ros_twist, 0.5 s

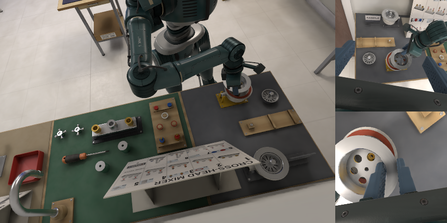R 428 -53 127, 22 15 -96, 67 -74 4, 20. L 343 148 434, 64 -51 -58, -62 -78 1, 110. Base. Camera 663 -465 763, -44 18 -88, 55 83 -11

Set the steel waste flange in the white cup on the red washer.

right_twist: {linear: {x: 0.012, y: 0.010, z: -0.005}, angular: {x: 0.00, y: 0.00, z: 0.00}}
right_gripper: {position: 0.012}
left_twist: {linear: {x: 0.000, y: 0.000, z: 0.000}, angular: {x: 0.00, y: 0.00, z: 0.00}}
left_gripper: {position: 0.110}
cmd_vel: {linear: {x: 0.000, y: 0.000}, angular: {z: 0.000}}
